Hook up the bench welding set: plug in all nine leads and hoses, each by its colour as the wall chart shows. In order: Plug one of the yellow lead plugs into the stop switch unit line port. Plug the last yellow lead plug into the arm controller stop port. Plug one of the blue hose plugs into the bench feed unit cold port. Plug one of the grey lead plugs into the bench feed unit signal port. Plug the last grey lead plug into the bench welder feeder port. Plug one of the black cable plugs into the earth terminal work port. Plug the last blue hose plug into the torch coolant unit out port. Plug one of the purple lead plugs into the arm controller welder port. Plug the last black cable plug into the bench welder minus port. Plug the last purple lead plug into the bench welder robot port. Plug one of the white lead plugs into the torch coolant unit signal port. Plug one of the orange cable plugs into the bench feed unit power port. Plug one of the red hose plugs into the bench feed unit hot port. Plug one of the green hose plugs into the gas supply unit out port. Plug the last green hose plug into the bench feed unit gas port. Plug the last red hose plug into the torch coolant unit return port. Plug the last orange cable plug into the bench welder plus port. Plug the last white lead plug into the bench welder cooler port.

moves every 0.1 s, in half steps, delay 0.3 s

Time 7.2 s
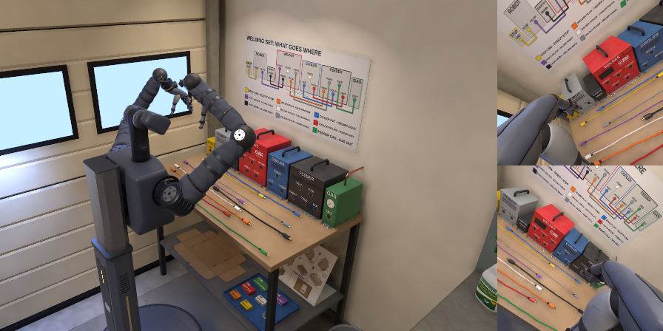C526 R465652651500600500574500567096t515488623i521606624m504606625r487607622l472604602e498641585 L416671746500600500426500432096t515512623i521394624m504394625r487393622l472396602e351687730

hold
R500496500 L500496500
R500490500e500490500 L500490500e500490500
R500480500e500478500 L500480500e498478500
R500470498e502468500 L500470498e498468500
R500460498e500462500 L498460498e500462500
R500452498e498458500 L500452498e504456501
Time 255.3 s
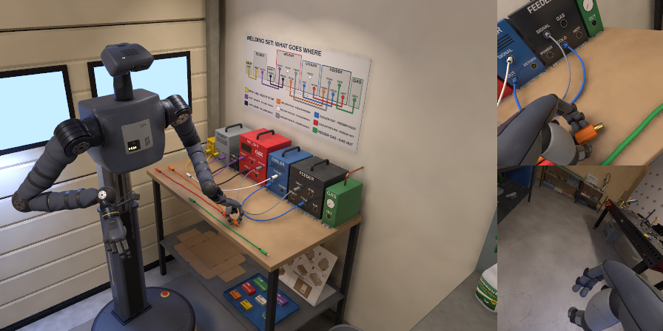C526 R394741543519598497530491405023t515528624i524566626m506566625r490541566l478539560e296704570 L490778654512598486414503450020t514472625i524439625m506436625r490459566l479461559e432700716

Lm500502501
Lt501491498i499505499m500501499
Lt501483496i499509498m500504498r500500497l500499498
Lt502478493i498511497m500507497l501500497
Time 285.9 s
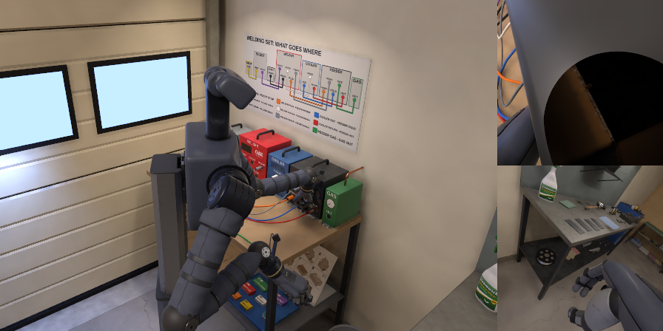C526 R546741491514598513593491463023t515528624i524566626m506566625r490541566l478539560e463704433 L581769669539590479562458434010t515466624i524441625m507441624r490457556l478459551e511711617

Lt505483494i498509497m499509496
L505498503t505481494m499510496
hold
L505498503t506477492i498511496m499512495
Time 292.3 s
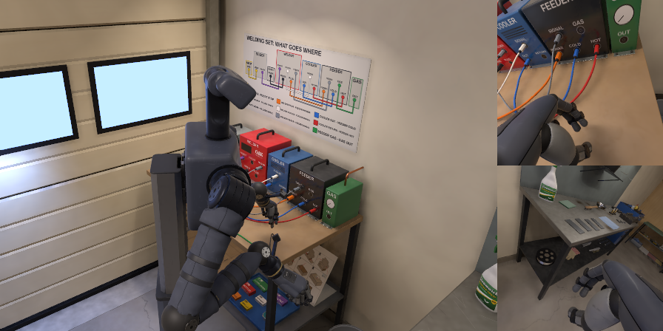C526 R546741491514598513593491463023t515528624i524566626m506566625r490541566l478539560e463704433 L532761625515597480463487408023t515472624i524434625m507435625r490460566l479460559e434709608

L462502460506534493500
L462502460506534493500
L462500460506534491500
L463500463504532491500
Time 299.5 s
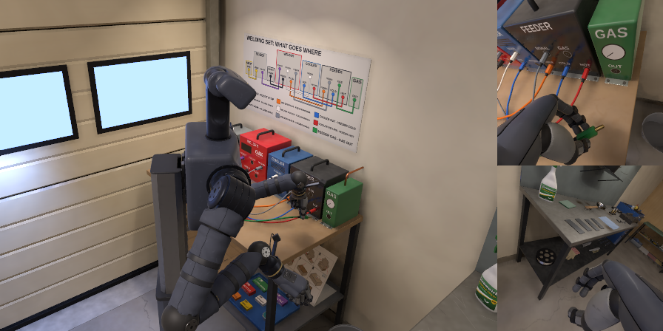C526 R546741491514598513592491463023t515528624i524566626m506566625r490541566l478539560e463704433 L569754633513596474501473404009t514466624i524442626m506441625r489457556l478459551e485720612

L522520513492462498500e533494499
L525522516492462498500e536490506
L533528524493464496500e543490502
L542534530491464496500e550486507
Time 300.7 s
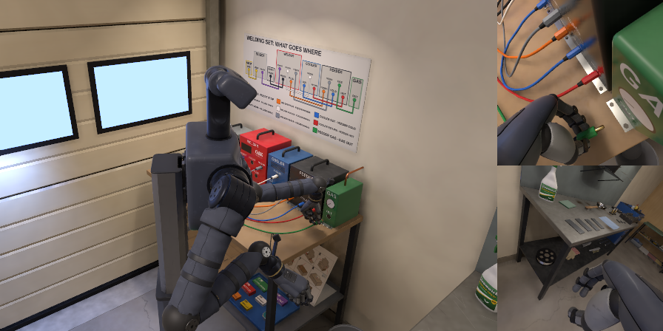C526 R547741491514598513593491463023t515528624i524566626m506566625r490541566l478539560e463704433 L587769645537590476558458431009t514466624i524442626m506441625r489457556l478459551e508714612

L518500519495492505500t504480493i498512495m499510495
L535498535491484510500
L536496533494488509500
L526498522
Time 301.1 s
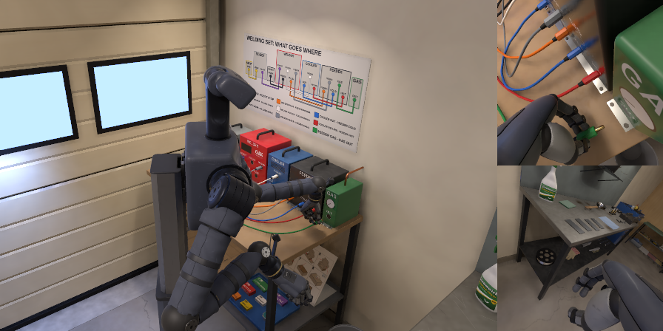C526 R546741491514598513593491463023t515528624i524566626m506566625r490541566l478539560e463704433 L587769645536590476559458431009t514466624i524442626m506441625r489457556l478459551e510712612

L515498514
L508498508
L506500508
L508500508
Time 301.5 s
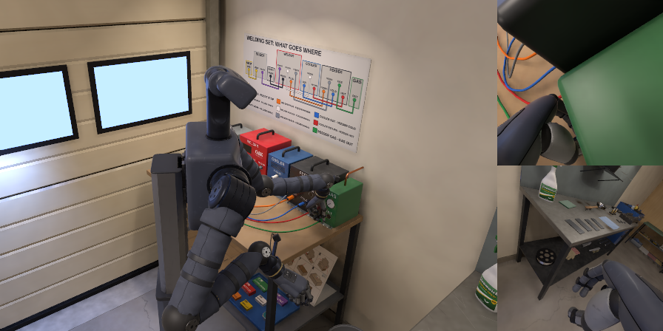C526 R547741491514598513593491463023t515528624i524566626m506566625r490541566l478539560e463704433 L594768651533591475566458437009t514467624i525443625m506441625r489457556l478459551e521705615

L509500506
L507500506
L507498506
Lt506479493i497510496
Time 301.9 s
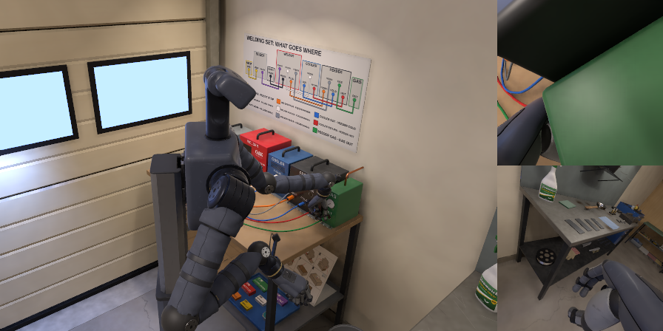C526 R546741491514598513593491463023t515528624i524566626m506566625r490541566l478539560e463704433 L596768653534591475566458437009t514467624i525444625m506441625r489457556l478459551e523703616

hold
hold
L508498502t508470487i497515494m500514493
L509498504500500498500t509463482i496518492m499517491
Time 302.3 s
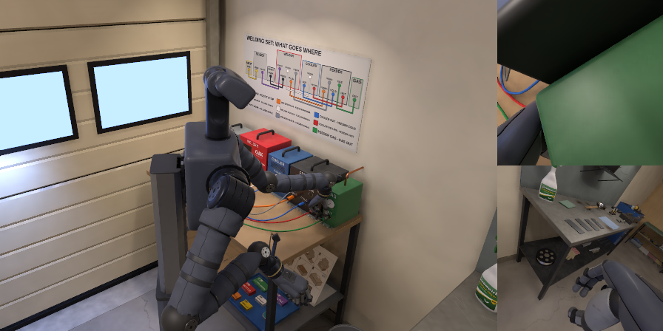C526 R546741491514598513593491463023t515528624i524566626m506566625r490541566l478539560e463704433 L596768653533591475566458437009t513467624i524443625m506441625r489457556l478459551e524703616

L515496506i496519491m499518490
L517496508
L516498510t511463481
L516498510
L518496510
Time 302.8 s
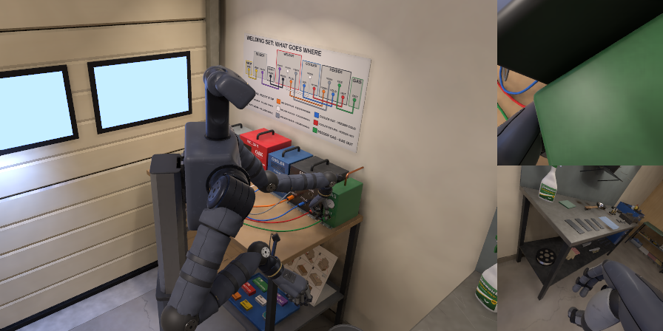C526 R546741491514598513592491463023t515528624i524566626m506566625r490541566l478539560e463704433 L598768653534591475565458437008t512466624i520443625m501443624r489457556l478459551e525701617

L522496513
L525498514
L527496516t509463481m505516492
hold
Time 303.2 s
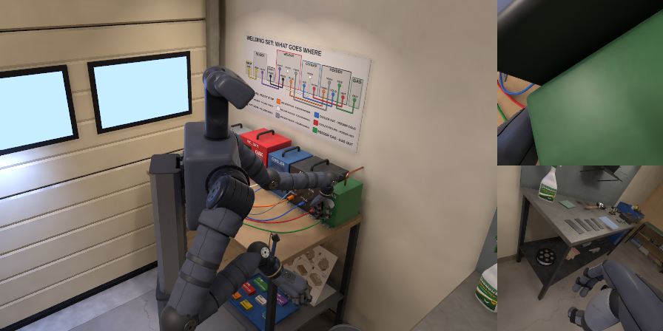C526 R546741491515598513592491463023t515528624i524566626m506566625r490541566l478539560e463704433 L598768654533591474566458437008t511466624i520442625m500442624r489457556l478459551e528699617

hold
hold
hold
L498500498
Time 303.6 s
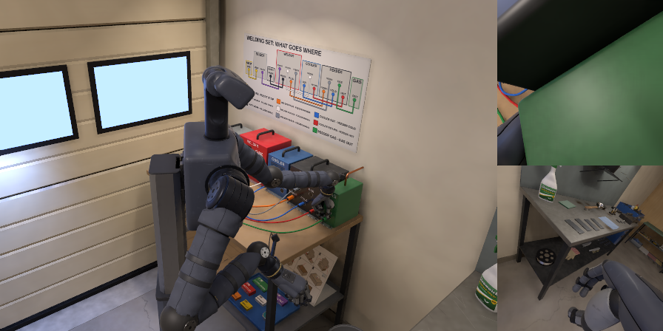C526 R546741491514598513593491463023t515528624i524566626m506566625r490541566l478539560e463704433 L600768655533591475566458437008t509464623i520441625m504440625r489457556l478459551e529697618

L487502495t509470487i500519493m501516492
L487502495t508474489i500517494m501514493
Lt507476490i499516494m500513494
L497498497t505477491i497514494m499512494
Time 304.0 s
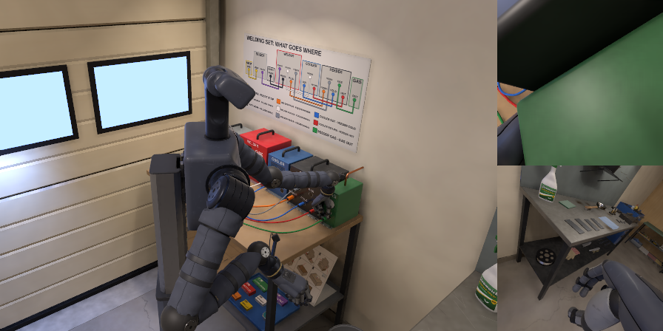C526 R546741491514598513592491463023t515528624i524566626m506566625r490541566l478539560e463704433 L599768655534591475565458437007t510463623i521442626m505440625r489457556l478459551e526700617

Lt505478492i497513495m499511495
R500500500 L496500499t504482494i497511496m499509496
Lt502492498i499504499m500504499
Lt500499500i500499500m500499500
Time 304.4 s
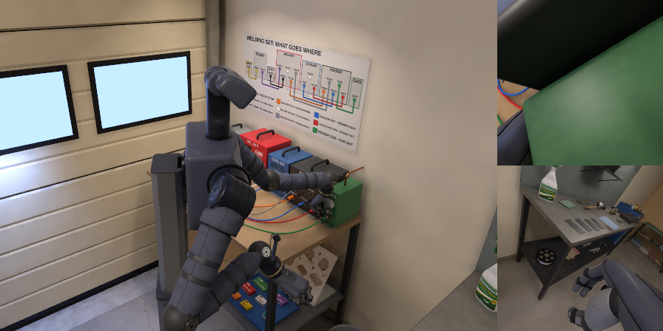C526 R546741491514598513592491463023t515528624i524566626m506566625r490541566l478539560e463704433 L598768655534591475565458437008t512465624i525443626m507440625r489457556l478459551e526701617

Lt500501500i500498500m500498500
Lt500502499i500497499m500497499
L500500500t500503499i500496500m500496500
Lt501505500i500493500m500495500r500502504l500500502
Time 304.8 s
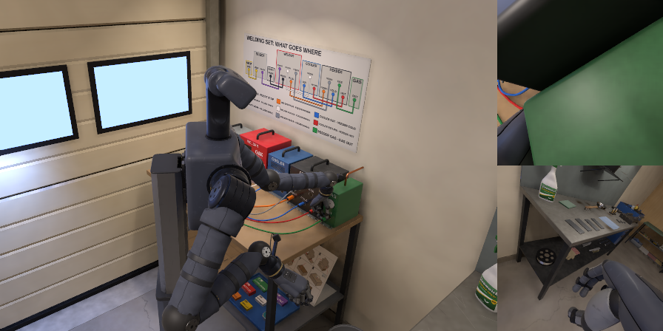C526 R547741491514598513593491463023t515528624i524566626m506566625r490541566l478539560e463704433 L598768655534591475565458437012t512467625i525441626m507439626r489457556l478459551e525701617

Lt502504500m500498500r500501503l500501503
Lt503502501i499497500r500502507l501502506
Lr500500504
Lr500500503l500500503
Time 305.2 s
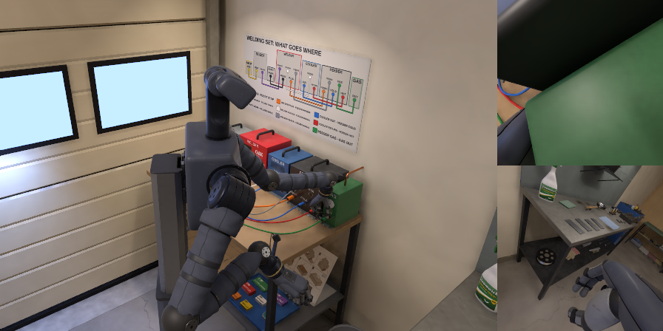C526 R546741491514598513593491463023t515528624i524566626m506566625r490541566l478539560e463704433 L598768655534591475565458437021t512471624i525435626m507434626r490458558l478459552e526701617

L500500498r500500502l500500502
L500498498i500501500
L496492499r500500502
L489482502r500500501l501500501
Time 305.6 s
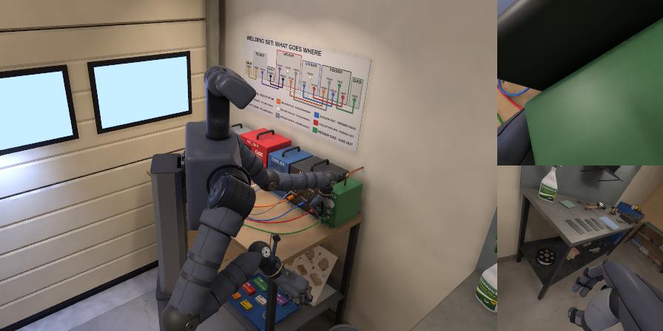C526 R546741491514598513593491463023t515528624i524566626m506566625r490541566l478539560e463704433 L598768655534591475565458437023t515472625i524434626m507434625r490458563l478460557e526701617

L474474496r500501501
L458470486
L445474471r500501501
L438482457
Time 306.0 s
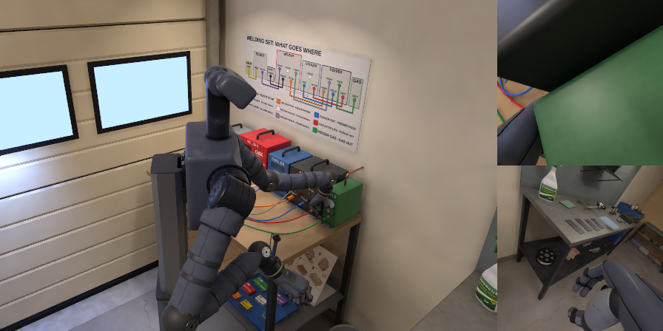C526 R547741491514598513593491463023t515528624i524566626m506566625r490541566l478539560e463704433 L596765655534591475565458437023t515472625i524435626m507434625r490459565l479461559e522704617

L455490465
L481496485
hold
hold
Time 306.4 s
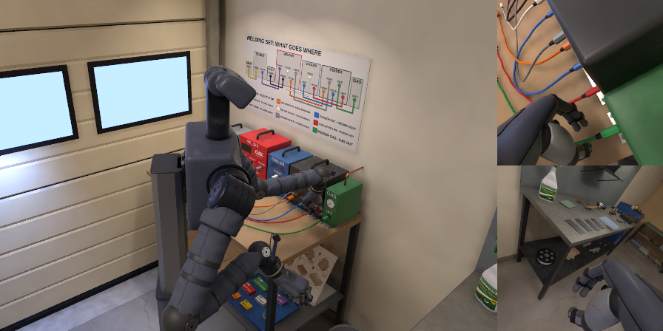C526 R546741491514598513593491463023t515528624i524566626m506566625r490541566l478539560e463704433 L584761648534591475565458437023t515472625i524435626m507434625r490460566l479461559e509713613

hold
hold
L529506519505506495500e515488516
L557514540511512488500
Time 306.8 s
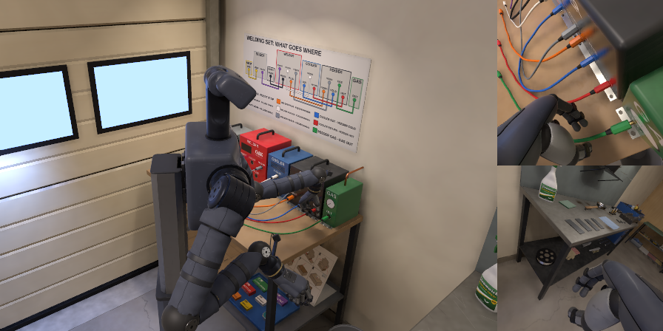C526 R547741491514598513593491463023t515528624i524566626m506566625r490541566l478539560e463704433 L583760647534591475565458437023t515472625i524435626m507434625r490460566l479461559e509713613

L557524536509510490500
L545532519506506493500
L530532505
L515526495
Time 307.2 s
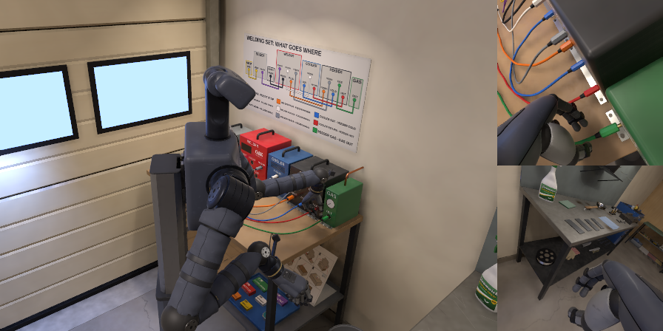C526 R546741491514598513592491463023t515528624i524566626m506566625r490541566l478539560e463704433 L591762652537590477560458432023t515472625i524435626m507434625r490460566l479461559e514709616

L505514495
hold
L500502500
R500500500
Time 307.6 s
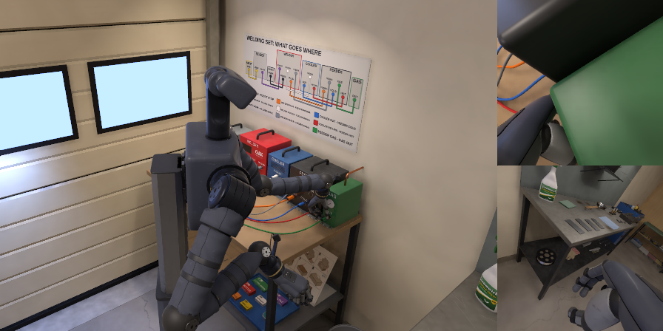C526 R546741491514598513593491463023t515528624i524566626m506566625r490541566l478539560e463704433 L597769653539589478557458430023t515472625i524435626m507434625r490460566l479461559e518707616

hold
hold
Lt500494500i500506500m500505500
hold
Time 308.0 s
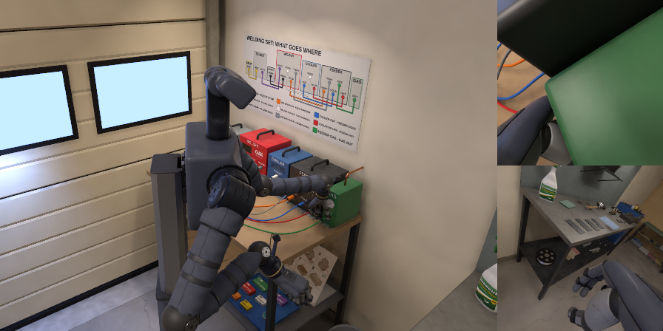C526 R546741491514598513593491463023t515528624i524566626m506566625r490541566l478539560e463704433 L597769653539589478558458430023t515472625i524435626m507434625r490460566l479461559e518707615

Lt500494500i500507500m500506500
Lt500494500i500507500m500506500
Lt500498499i500503499m500501499
Lt501490497i499505498m499503498r500500499l500500499
Lt502482493i498508496m499507496r500500497l500500497
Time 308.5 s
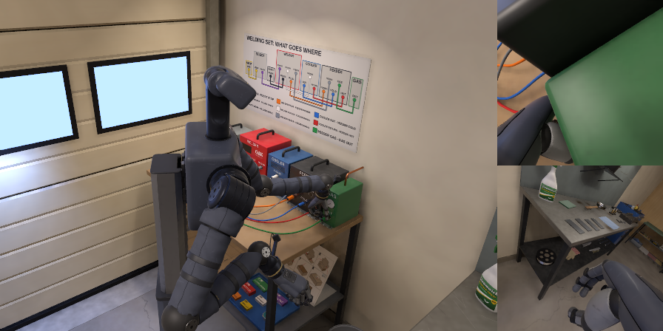C526 R546741491514598513593491463023t515528624i524566626m506566625r490541566l478539560e463704433 L597769653539590478558458430012t515467625i524441627m507440626r490460566l479461559e518707615

L502500498500502498500t502478492i497511496m499509496
Lr500500497l501500497
L498498500500500500500t502481493i498512496r500500497
Lm500509496l501499498
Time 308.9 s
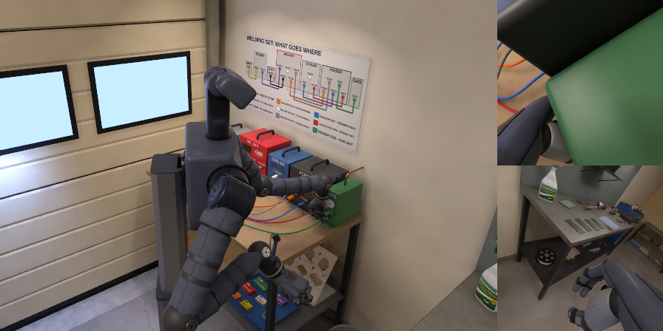C526 R546741491514598513593491463023t515528624i524566626m506566625r490541566l478539560e463704433 L597769653539589478557458430010t515465624i524441626m506440625r490460563l479461557e518707615

L500500500r500500497l500499498
hold
Lr500499497l500500498
L502498500500500502500t504471487i496516493m499514493l500499498
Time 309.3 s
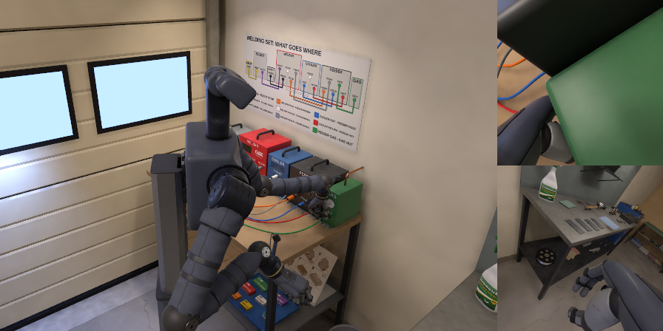C526 R546741491514598513593491463023t515528624i524566626m506566625r490541566l478539560e463704433 L597769653539589478557458430009t515465624i524441626m507440625r490460560l479460554e518707615

L504496501497500505500t505465482i496520491m498517491
L507496504495500505500t505465482r500499499l500499499
L511494505t505464482i496521491m499518491
L515494506r500499499
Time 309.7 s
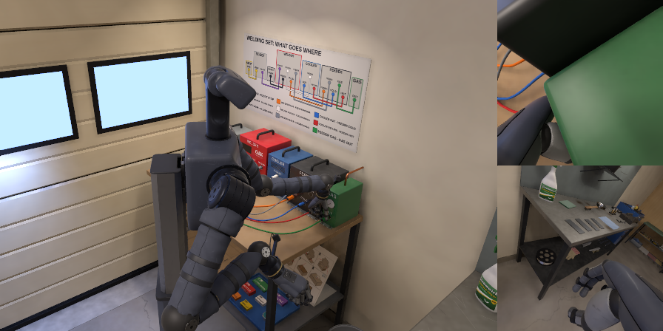C526 R546741491514598513593491463023t515528624i524566626m506566625r490541566l478539560e463704433 L597769653537590477558458430009t515464624i524441626m506440625r490459557l478459552e520706616

L521494505
L527492508t507463481i490520491r500499499
L529490509
L530490511t508464481i491518492r500499499
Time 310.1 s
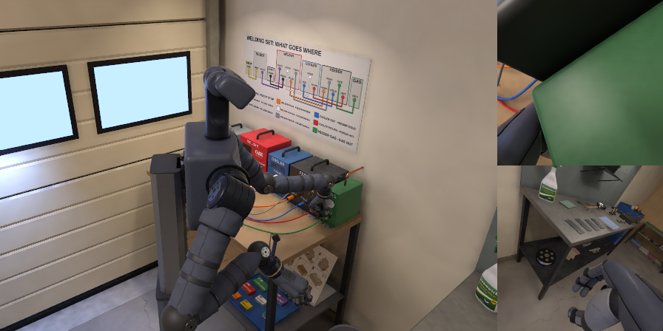C526 R546741491514598513593491463023t515528624i524566626m506566625r490541566l478539560e463704433 L597769654535590475560458432008t513464624i530443625m507440625r490458557l478458551e523704616

L530492511
L524494510i496521491
L519494506
hold
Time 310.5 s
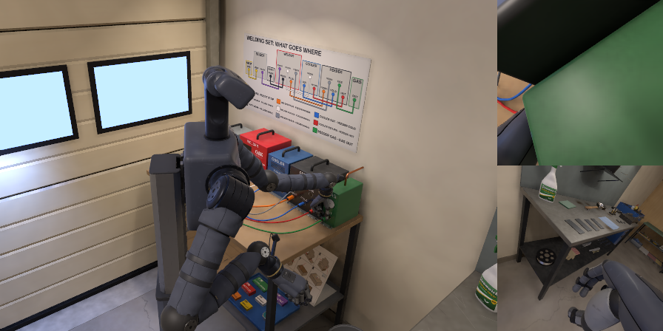C526 R546741491514598513593491463023t515528624i524566626m506566625r490541566l478539560e463704433 L600769655535590475559458431008t509463623i522440626m507439626r490457556l478458551e525702617

hold
hold
L506496499t509470486i494518493m497517492
L491498494t508473488i495517493m498515493
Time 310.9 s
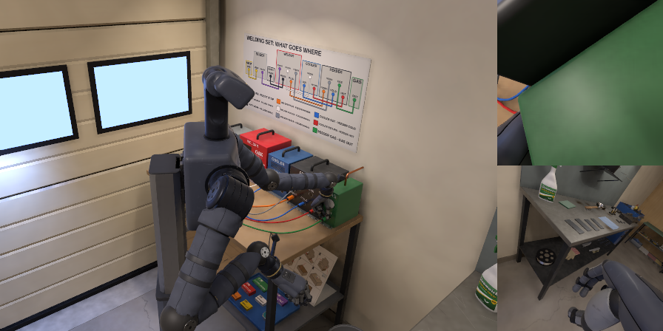C526 R546741491515598513592491463023t515528624i524566626m506566625r490541566l478539560e463704433 L600769655535590475560458432008t510463623i526441626m508439626r490457556l478458551e526701617

L489500493t508475490i496516494m498514494
L491500496t507477491i497516494m499513494
Lt506478491i496514494m499512494
R498500500 Lt505479492i496514495
